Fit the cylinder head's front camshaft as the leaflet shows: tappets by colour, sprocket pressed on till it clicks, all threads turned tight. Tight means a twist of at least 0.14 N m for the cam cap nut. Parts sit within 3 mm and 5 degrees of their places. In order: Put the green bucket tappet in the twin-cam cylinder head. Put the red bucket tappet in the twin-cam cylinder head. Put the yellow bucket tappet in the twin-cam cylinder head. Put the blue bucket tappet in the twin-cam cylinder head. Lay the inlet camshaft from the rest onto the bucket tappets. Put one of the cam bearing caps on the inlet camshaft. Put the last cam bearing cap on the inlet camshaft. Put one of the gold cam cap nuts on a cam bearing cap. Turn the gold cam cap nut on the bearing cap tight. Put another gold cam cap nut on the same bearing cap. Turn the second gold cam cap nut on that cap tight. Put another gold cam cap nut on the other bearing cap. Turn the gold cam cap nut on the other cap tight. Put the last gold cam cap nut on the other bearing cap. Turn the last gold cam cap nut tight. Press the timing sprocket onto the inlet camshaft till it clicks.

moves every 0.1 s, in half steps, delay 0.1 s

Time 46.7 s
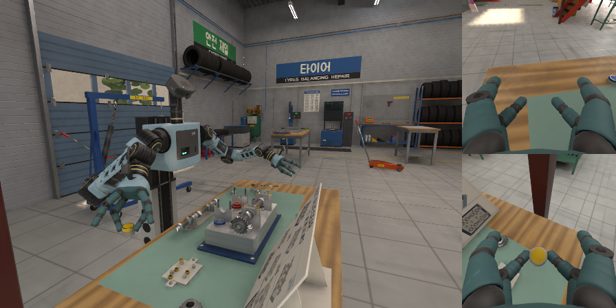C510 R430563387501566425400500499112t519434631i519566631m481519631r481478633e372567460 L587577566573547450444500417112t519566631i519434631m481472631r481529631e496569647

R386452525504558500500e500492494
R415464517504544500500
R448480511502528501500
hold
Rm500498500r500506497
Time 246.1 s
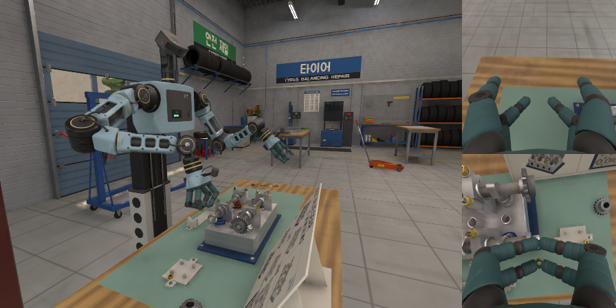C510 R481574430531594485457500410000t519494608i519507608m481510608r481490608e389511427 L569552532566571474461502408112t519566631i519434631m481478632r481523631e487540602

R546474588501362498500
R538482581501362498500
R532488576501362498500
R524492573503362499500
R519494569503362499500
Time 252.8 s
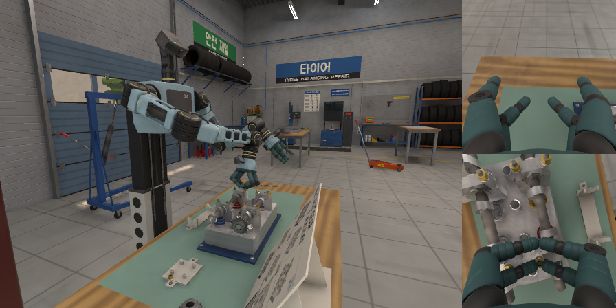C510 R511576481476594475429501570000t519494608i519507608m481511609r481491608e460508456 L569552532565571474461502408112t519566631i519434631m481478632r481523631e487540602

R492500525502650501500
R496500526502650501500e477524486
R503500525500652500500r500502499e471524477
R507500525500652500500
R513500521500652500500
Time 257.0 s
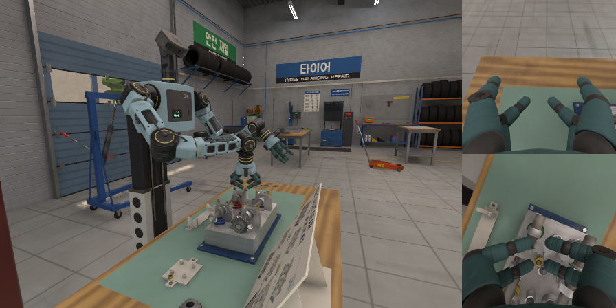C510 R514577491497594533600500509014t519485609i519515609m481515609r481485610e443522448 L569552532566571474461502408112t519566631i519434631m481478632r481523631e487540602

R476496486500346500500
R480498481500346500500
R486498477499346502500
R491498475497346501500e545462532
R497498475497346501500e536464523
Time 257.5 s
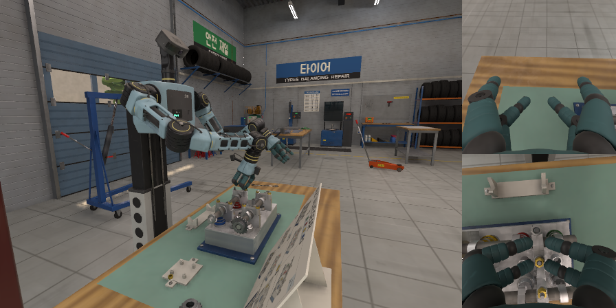C510 R510576487469594514539499592014t519485609i519515609m481515609r481485610e455515454 L569552532566571474461502408112t519566631i519434631m481478632r481523631e487540602

R502498475498346499500e526468511
R507498477500346500500e516472502
R512498477500346500500
R515498480498346499500
R519498486498346499500
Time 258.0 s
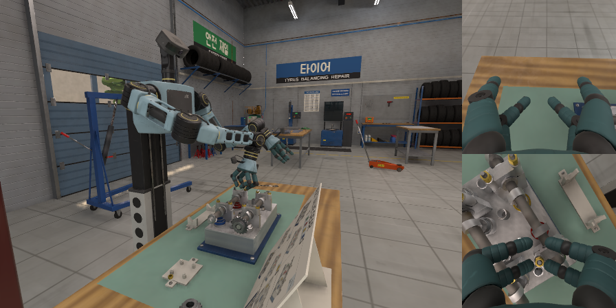C510 R511576481474594478436500577014t519485609i519515609m481515609r481485610e460509456 L569552532565571474461502408112t519566631i519434631m481478632r481523631e487540602

R516498492498372499500
R509500495499418502500
hold
hold
hold
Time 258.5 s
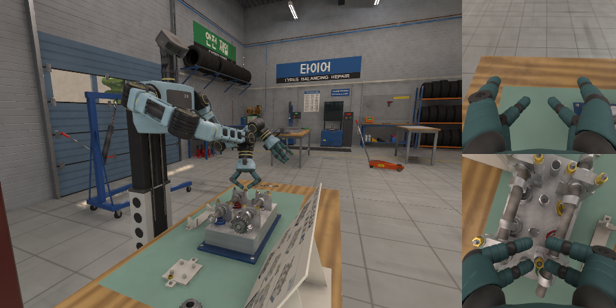C510 R514576479497594466400500508014t519485609i519515609m481515609r481485610e459505451 L569552532565571474461502408112t519566631i519434631m481478632r481523631e487540602

hold
Rt500505500i500495500m500495500r500506500
R497500501
Rt500505500i500495500m500495500
Rt500505500i500495500m500495500r500506500
Rt500505500i500495500m500495500r500506500
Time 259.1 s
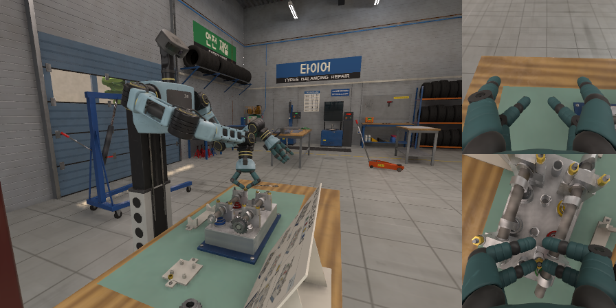C510 R515576479497594466400500508006t519489609i519511609m481511609r481490610e459505451 L569552532565571474461502408112t519566631i519434631m481478632r481523631e487540602

Rt500505500i500495500m500499500r500503500
Rt500500499i500499499m500498498r500502498
Rt500501498i500497497m500495495r500505495
R496504500500508500500t500500499i500499498m500496497r500504497
R488502502500548500500t500501498i500498497m500495496r500505496
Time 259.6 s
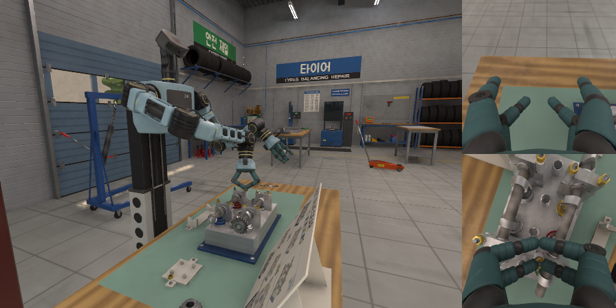C510 R515576479497594466400500508000t519493608i519507609m481510610r481491610e459505451 L569552532565571474461502408112t519566631i519434631m481478632r481523631e487540602

R482502506500596500500t500501499i500498498
R477502510500632500500t500500499i500499500m500496498r500504498e509520532
R476502516498648499500
R481502520500654500500
R484502524499656502500i500499499
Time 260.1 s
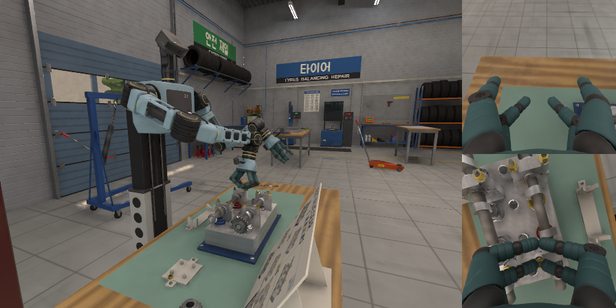C510 R511576481476594476430500572000t519493608i519507608m481510610r481491610e460508455 L569552532566571474461502408112t519566631i519434631m481478632r481523631e487540602

R489502526499656502500t500501500i500498498m500495497r500505497
R496502526499656502500t500504498i500495496m500491494r500508494
R502502527500656500500i500495496r500509494e473526482
R507502525502656501500t500500501i500500499m500496498r500504498e464528472
R512502522502656501500t500499501i500501500
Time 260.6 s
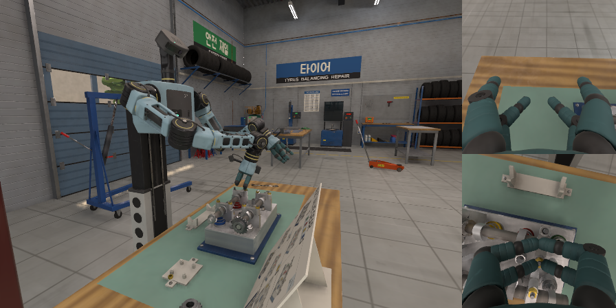C510 R509577487469594510532500595000t519494607i519506607m481510610r481491610e456514455 L569552532566571473461502408112t519566631i519434631m481478632r481523631e487540602

R518502518502656501500
R521502513502656501500i500499500
R525502508502656501500t500501499i500498499m500495497r500505497
R525502502502656501500t500504497i500494496m500492494r500509494
R525502497503656499500t500505496i500492494m500489492r500511492
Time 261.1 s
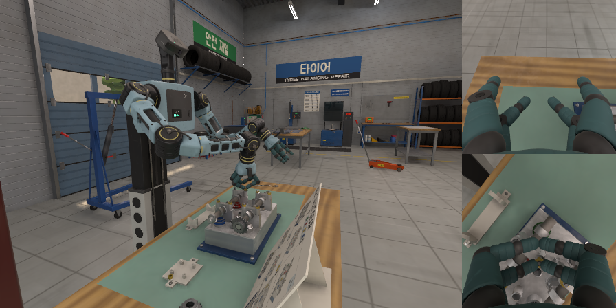C510 R514577491495595532599500516000t519493608i519507608m481510610r481491610e446521449 L569552532565571473461502408112t519566631i519434631m481478632r481523631e487539602

R523502490503656499500t500503497i500495496m500491493r500510493
R521502485503656499500t500499500i500501500m500496497r500505497e452534500
R518502482503656499500m500497498r500504498e463534511
R514502477502656496500t500499501
R509502473502656496500
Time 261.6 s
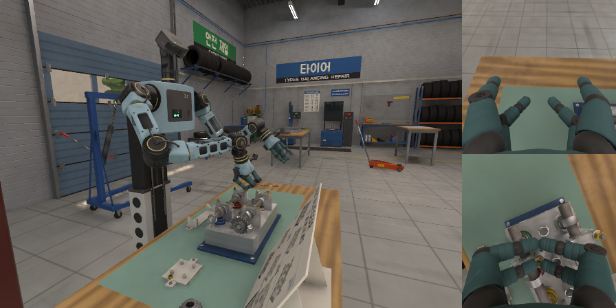C510 R520577489526595519559500420000t519493608i519507608m481510610r481491610e435528448 L569552532565571473461502408112t519566631i519434631m481478632r481523631e487540602

R503502471502656496500t500501500i500498499m500495497r500506497
R499502471501656498500t500504498i500494497m500492494r500509494
R494502474499648497500t500505496i500492495m500489492r500511492e515526569
R493502480499608497500t500503498i500495497m500491494r500510494e516516550
Rt500499500i500501500m500496497r500505497
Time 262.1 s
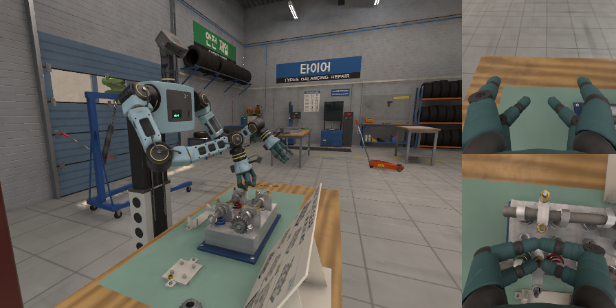C510 R520577483531594486458500409000t519494607i519505607m481510609r481491610e434536458 L569552532566571474461502408112t519566631i519434631m481478632r481523631e487540602

R496502494498524499500i500502501m500497498r500504498
hold
hold
Rt500502499i500497498m500493496r500507496
R499500497m500494496r500506496
Rt500498500i500501500m500499498r500502498
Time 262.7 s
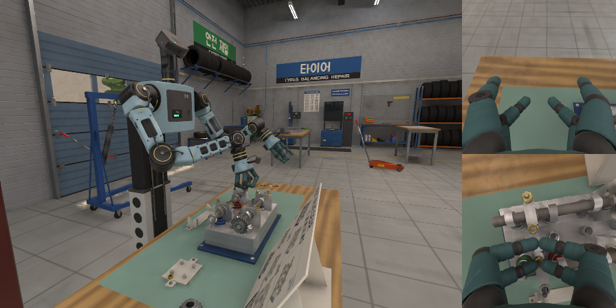C510 R520577482528594480443499418000t519493608i519507608m481510609r481491610e435537462 L569552532565571473461502408112t519566631i519434631m481478632r481523631e487540602

R499498497t500493501i500507501m500504499r500496499
R499496497t500492502i500509502m500505500r500494500
R499496502501474498500t500494501m500506500r500494500
R502496512501428498500i500504501m500503501
R502498520500384500500r500499500
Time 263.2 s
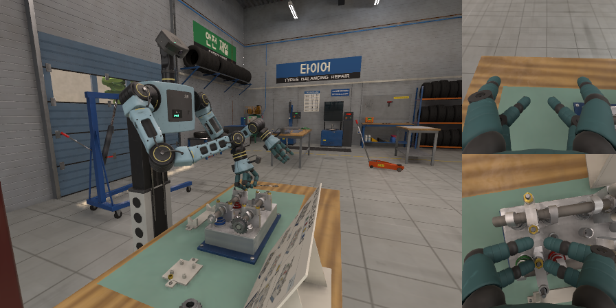C510 R520576482529594482449500414012t519486609i519514609m481514609r481486609e435537461 L569552532565571474461502408112t519566631i519434631m481478632r481523631e487540602

R501498524500358500500e489468433
R496498524500348500500
R492498525503346499500
R486498523503344499500
R483498521502344501500
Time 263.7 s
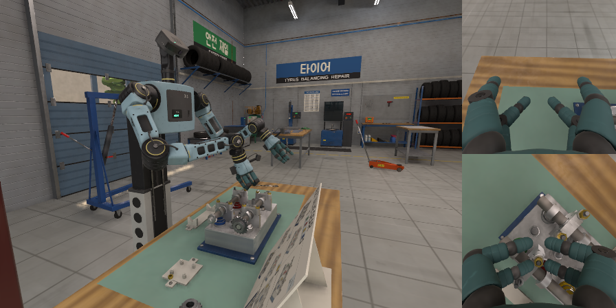C510 R520577487530594514544499410014t519485609i519515609m481515609r481485609e433531450 L569552532565571474461502408112t519566631i519434631m481478632r481523631e487540602

R478496517502344501500
R476496512502346501500
R474498506502346501500
R473498502502346501500
R473498498502346501500
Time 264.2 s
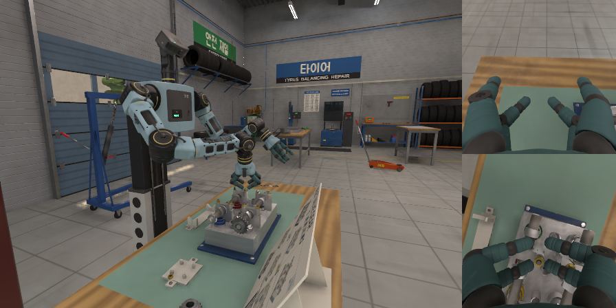C510 R515577491501594533600500497014t519485609i519515609m481515609r481485609e441524447 L569552532566571474461502408112t519566631i519434631m481478632r481523631e487540602

R473498491502346501500
R476498486500344500500
R480498481500344500500
R485496479500346500500e553458535
R490496477497346501500
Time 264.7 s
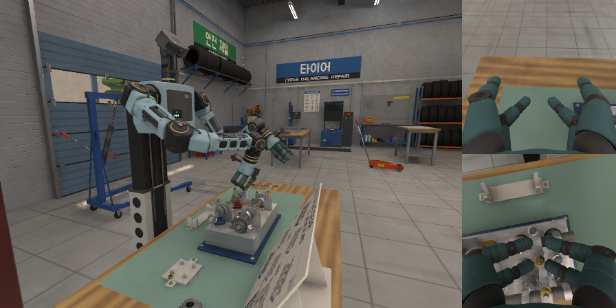C510 R510577488471594517548500588014t519485609i519515609m481515609r481485609e453516453 L569552532565571474461502408112t519566631i519434631m481478632r481523631e487540602

R495498474497346501500
R502498473498346499500
R508498475498346499500
R512498477498346499500
R516500483497346501500e505472483
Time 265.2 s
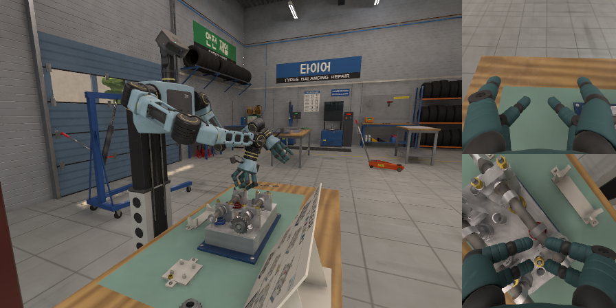C510 R510576482472594481444501583014t519485609i519515609m481515609r481485609e459510456 L569552532565571474461502408112t519566631i519434631m481478632r481523631e487540602

R519498486499346502500e499470471
R516500492499372502500e496474472
R509498495499420502500
R503498499500464500500
hold
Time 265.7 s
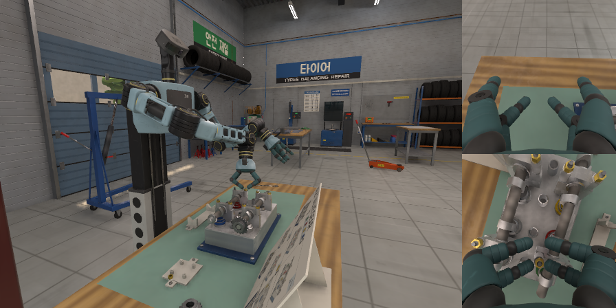C510 R514576479496594465401500510014t519485609i519515609m481515609r481485609e459505452 L569552532565571474461502408112t519566631i519434631m481478632r481523631e487540602

hold
hold
Rt500505500i500495500m500495500r500505500
R496500498
R496502498t500505500i500495500m500495500r500505500
Rt500505500i500495500m500495500r500505500
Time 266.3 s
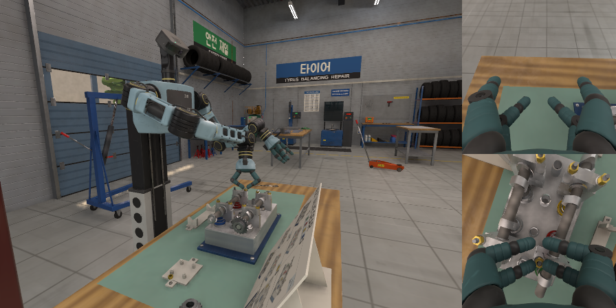C510 R515576479497594466400500508006t519489609i519511609m481511609r481489609e459505451 L569552532565571474461502408112t519566631i519434631m481478632r481523631e487540602

Rt500505500i500495500m500495500r500505500
Rt500505500i500495500m500495500r500503500
Rt500500499i500499499m500498498r500502498
Rt500501498i500497497m500495496r500505496
R497504501500508500500t500499499i500499498m500497497r500503497
R490502503500548500500t500501499i500498498m500496497r500505497
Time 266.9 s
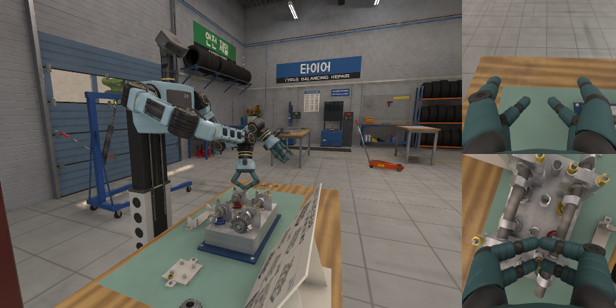C510 R514577479497594466400500508000t519493609i519507609m481509610r481490610e459505451 L569552532565571474461502408112t519566631i519434631m481478632r481523631e487540602

R482502506500594500500t500500499i500500499m500497498r500503498
R478502511500632500500m500497498
R478502517500648500500
R481502520500654500500t500501500i500498499m500495497r500504497
R484502524499656502500t500503498i500495496m500491494r500507494e497520514
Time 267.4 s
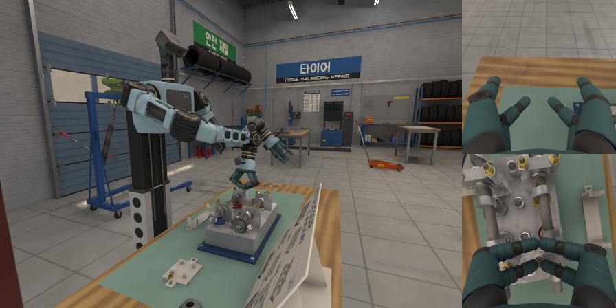C510 R511577480479594474423500564000t519493608i519507608m481510610r481491609e460508455 L569552532566571474461502408112t519566631i519434631m481478632r481523631e487540602

R490500524499656502500t500505497i500492495m500489493r500510493
R496500526499656502500t500503498i500495496m500491494r500508494
R500500526502656501500t500500501i500500501m500496498r500503498
R507500525502656501500t500499501i500501501m500497498
R512500522502656501500t500499500i500501500
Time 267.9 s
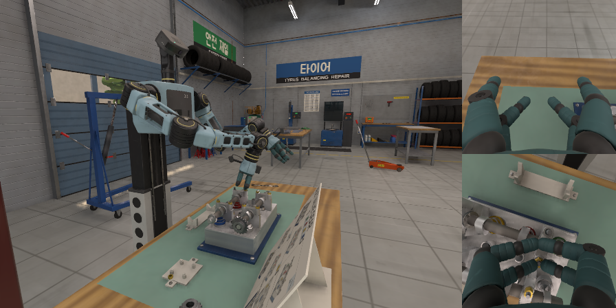C510 R509577486467594506521501598000t519494608i519506607m481510609r481490609e457513455 L569552532565571473461502408112t519566631i519434631m481478632r481523631e487540602

R517500518502656501500
R521500513502656501500e441534465
R522500509502656501500t500503499i500496498m500494496r500507496
R523500503502656501500t500505497i500493495m500491493r500510493
R524500499503656499500i500493495m500490493
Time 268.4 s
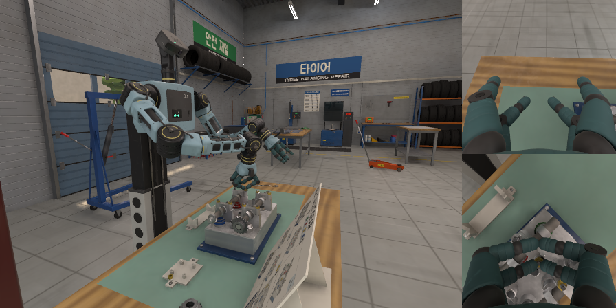C510 R514577491491595532596500526000t519493608i519507608m481509609r481490609e446521449 L569552532565571473461502408112t519566631i519434631m481478632r481523631e487540602

R523500492503656499500t500501499i500498498m500494496r500506496
R521500487503656499500t500499501i500501501m500497498r500503498
R518500483503656499500t500498501
R513500479501656498500i500501500
R510500476501654498500
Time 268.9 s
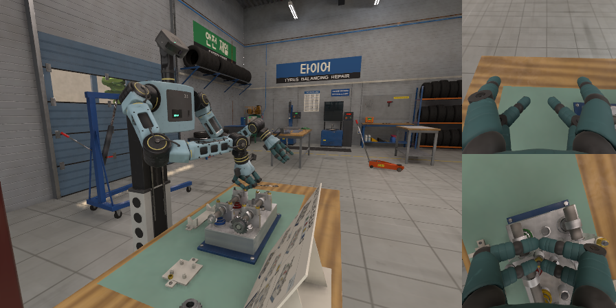C510 R519577489524594522568500426000t519493608i519507608m481509609r481490609e435528447 L569552532565571474461502408112t519566631i519434631m481478632r481523631e487540602

R504500474501654498500t500503498i500496497m500494496r500507496e497536550
R498500473499656497500t500505496i500493495m500491493r500510493e507532561
R493500475499648497500t500505496i500492495m500490493r500511493e516528567
R494500482499608497500t500503498i500496497m500492494r500509494e515518552
R496500490499560497500t500499501i500501501m500497498r500504498
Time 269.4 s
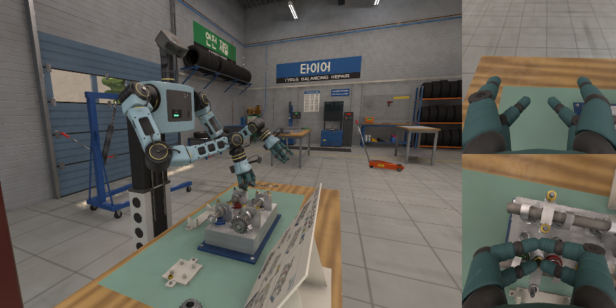C510 R520577483532594489467500406000t519494607i519505607m481509609r481490609e434535457 L569552532566571474461502408112t519566631i519434631m481478632r481523631e487540602

Rt500498501i500502501
Ri500502501
hold
Rt500502498i500497498m500494496r500507496
Ri500498498m500495496r500506496
R499498497t500498500i500502500m500499498r500501498
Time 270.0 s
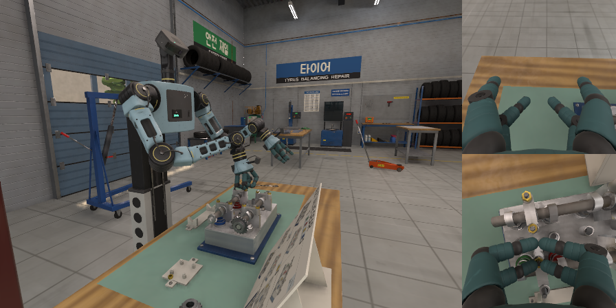C510 R520577482529594481443500418000t519492607i519507607m481509609r481490609e435537461 L569552532565571474461502408112t519566631i519434631m481478632r481523631e487540602

Rt500493502i500508502m500504500r500497500
R499496497t500492502i500508502m500506500r500495500
R500496504500474500500r500494501
R502496512500428500500r500496500
R502498520500384500500
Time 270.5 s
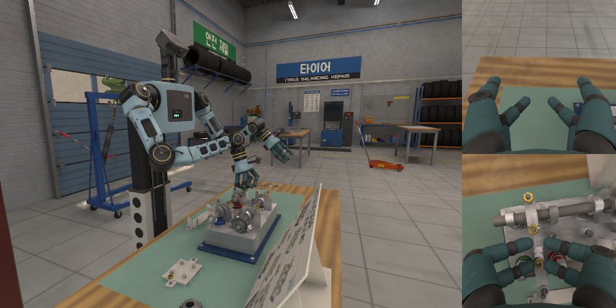C510 R520577482530594482449500414012t519485609i519514609m481514609r481486609e435536461 L569552532565571474461502408112t519566631i519434631m481478632r481523631e487540602

R501498524500358500500i500501500e490468435
R496498524500348500500e498462436
R492498525500346500500e508458445
R486498523503346499500
R483498521503346499500
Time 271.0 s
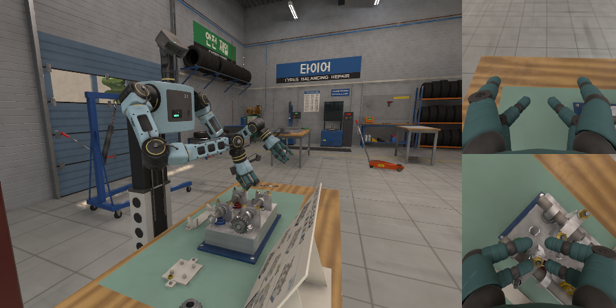C510 R520577487530594513544499410014t519485609i519515609m481515609r481484609e434531449 L569552532565571474461502408112t519566631i519434631m481478632r481523631e487540602

R478496517502344501500
R475496513502344501500
R473496508502344501500
R473498502502346501500
R473498498502346501500
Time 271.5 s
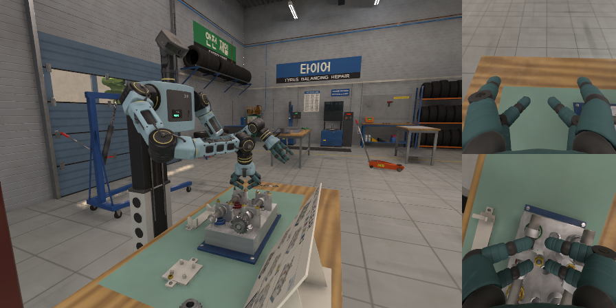C510 R515577491501594533600500498014t519485609i519515609m481515609r481484609e441523446 L569552532566571474461502408112t519566631i519434631m481478632r481523631e487540602

R473498491501346503500
R477498486499346502500
R482496482499346502500
R486498477500346500500
R491498475500346500500e542462528
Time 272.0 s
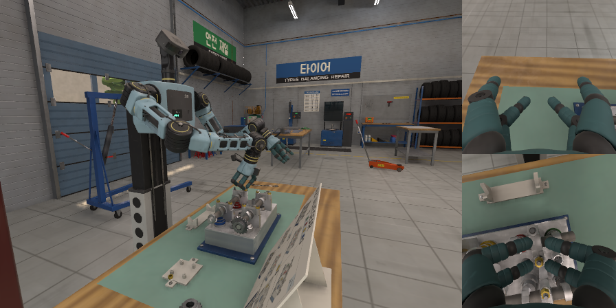C510 R510577488471594516548500587014t519485609i519515609m481515609r481484609e453516453 L569552532565571474461502408112t519566631i519434631m481478632r481523631e487540602

R495498474500346500500
R500498474498346499500
R505498476497346501500
R511498479498346499500
R517498481497346501500
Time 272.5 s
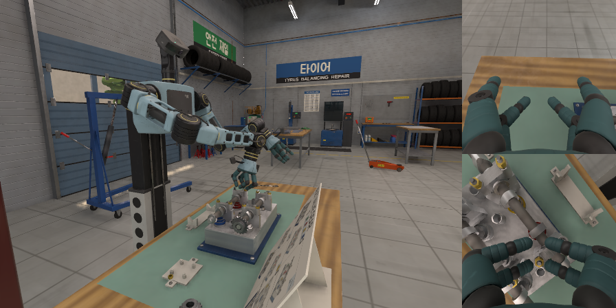C510 R510577482472594481445500583014t519485609i519515609m481515609r481484609e460510456 L569552532565571474461502408112t519566631i519434631m481478632r481523631e487540602

R519498484498346499500e499470471
R516498492499372502500
R509500495500418500500
R503500499
hold
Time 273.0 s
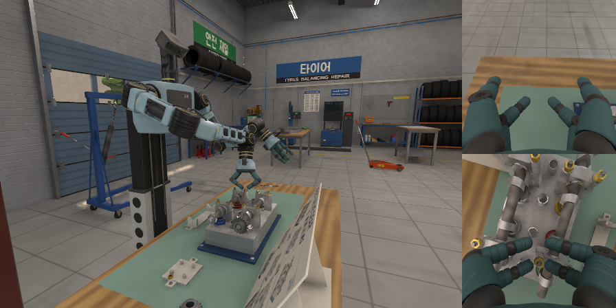C510 R514577479497594466401500510014t519485609i519515609m481515609r481484609e459505452 L569552532565571474461502408112t519566631i519434631m481478632r481523631e487540602

hold
hold
Rt500505500i500495500m500495500r500505500
hold
Rt500505500i500495500m500495500r500505500
Rt500505500i500495500m500495500r500505500
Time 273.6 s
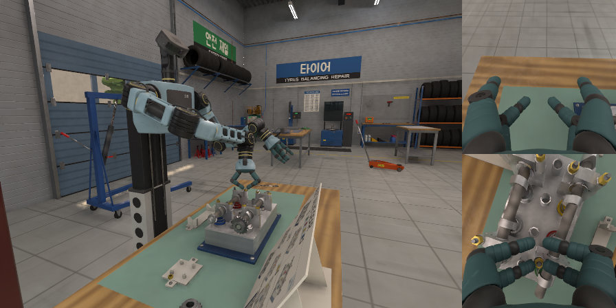C510 R514577479498594466400500508007t519489609i519511609m481512609r481488609e459505451 L569552532565571474461502408112t519566631i519434631m481478632r481523631e487540602

Rt500505500i500495500m500495500r500505500
Rt500505500i500495500m500495500r500505500
R498500499t500500499i500500499m500499499r500501499
R498502499t500501498i500498498m500496497r500503497
R496504498500508500500t500500499i500499498m500497497
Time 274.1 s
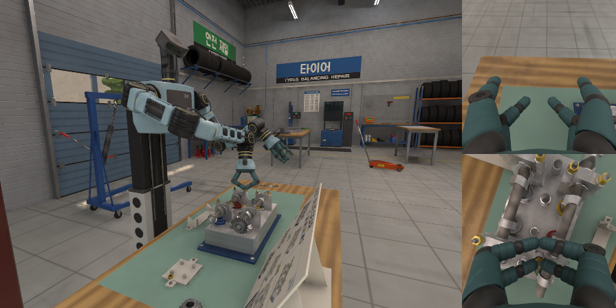C510 R514577479498594466400500508000t519493609i519507609m481510610r481490610e459504451 L569552532565571474461502408112t519566631i519434631m481478632r481523631e487540602

R490502503500548500500t500502498i500496497m500494496r500506496
R482502506500596500500t500504497i500493495m500491493r500509493
R478502511500632500500t500502499i500497498m500494496r500505497
R477502514500648500500t500499500i500501500m500497498r500503498
R481502520500654500500t500499500i500501500
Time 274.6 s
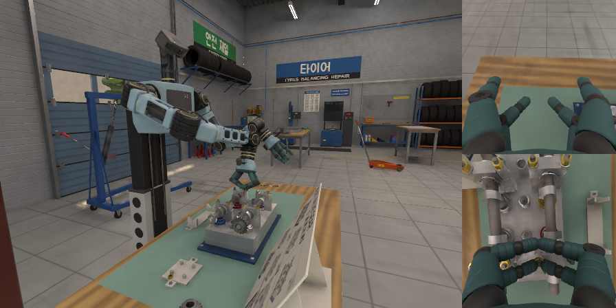C510 R512577480482594472417501555000t519494608i519506607m481510610r481491609e460507454 L569552532566571474461502408112t519566631i519434631m481478632r481523631e487540602

R484502524499656502500e496522516
R489500526501656503500e490520503
R494500526501656503500t500503499i500496498m500494496r500506496
R500500526502656501500t500505497i500493495m500490493r500509493
R505500524500656500500i500493495r500510493
